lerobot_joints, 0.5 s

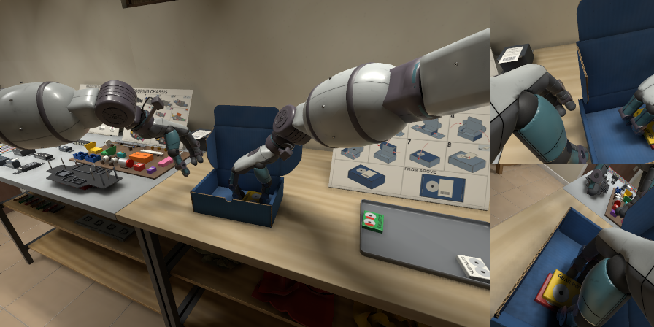R joints 92 34 -108 87 118 -42 -60, 655 -28 884, -1 0 -100, -7 100 1, 49, tips 21 20 153, 30 89 155, 6 89 155. L joints 54 55 -58 122 35 -65 82, 625 149 980, 5 -38 -92, -98 -19 3, 64, tips 21 -16 153, 30 -101 155, 6 -101 155. Torso joints 549. Base. Camera 116 -264 1279, 82 38 -43, 40 -92 -4
{"right_j1.pos": 92.1, "right_j2.pos": 34.4, "right_j3.pos": -108.0, "right_j4.pos": 87.0, "right_j5.pos": 118.3, "right_j6.pos": -41.8, "right_j7.pos": -60.4, "right_grip.pos": 41, "right_thumb_x.pos": 21.2, "right_thumb_y.pos": 19.9, "right_thumb_z.pos": 153.1, "right_index_x.pos": 30.2, "right_index_y.pos": 89.2, "right_index_z.pos": 154.7, "right_middle_x.pos": 6.0, "right_middle_y.pos": 88.9, "right_middle_z.pos": 154.7, "left_j1.pos": 53.6, "left_j2.pos": 55.2, "left_j3.pos": -57.7, "left_j4.pos": 121.8, "left_j5.pos": 35.4, "left_j6.pos": -64.8, "left_j7.pos": 81.9, "left_grip.pos": 54, "left_thumb_x.pos": 21.4, "left_thumb_y.pos": -15.9, "left_thumb_z.pos": 153.4, "left_index_x.pos": 29.5, "left_index_y.pos": -100.6, "left_index_z.pos": 154.9, "left_middle_x.pos": 6.0, "left_middle_y.pos": -100.7, "left_middle_z.pos": 154.7, "t1.pos": 549.4, "forward.pos": 0.0, "left.pos": 0.0, "turn_left.pos": 0.0}

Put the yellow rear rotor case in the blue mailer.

{"right_j1.pos": 92.1, "right_j2.pos": 34.4, "right_j3.pos": -108.0, "right_j4.pos": 87.0, "right_j5.pos": 118.3, "right_j6.pos": -41.8, "right_j7.pos": -60.4, "right_grip.pos": 55, "right_thumb_x.pos": 21.1, "right_thumb_y.pos": 12.3, "right_thumb_z.pos": 153.3, "right_index_x.pos": 30.2, "right_index_y.pos": 99.6, "right_index_z.pos": 155.0, "right_middle_x.pos": 5.9, "right_middle_y.pos": 99.7, "right_middle_z.pos": 154.9, "left_j1.pos": 53.6, "left_j2.pos": 55.2, "left_j3.pos": -57.7, "left_j4.pos": 121.8, "left_j5.pos": 35.4, "left_j6.pos": -64.9, "left_j7.pos": 81.9, "left_grip.pos": 54, "left_thumb_x.pos": 21.3, "left_thumb_y.pos": -16.4, "left_thumb_z.pos": 153.4, "left_index_x.pos": 29.5, "left_index_y.pos": -101.4, "left_index_z.pos": 154.9, "left_middle_x.pos": 6.0, "left_middle_y.pos": -100.5, "left_middle_z.pos": 154.6, "t1.pos": 549.4, "forward.pos": -0.1, "left.pos": 0.1, "turn_left.pos": 0.0}
